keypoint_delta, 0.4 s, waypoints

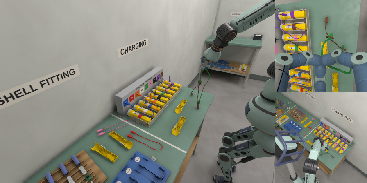R 421 390 883, -13 93 35, 32 38 -87, 0, tips 0 -6 133, 7 3 131, -7 2 131. Base. Camera 679, -2 53 85, 100 4 0

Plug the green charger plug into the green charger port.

R500500500t500509492i488495491m513494490 B500500500
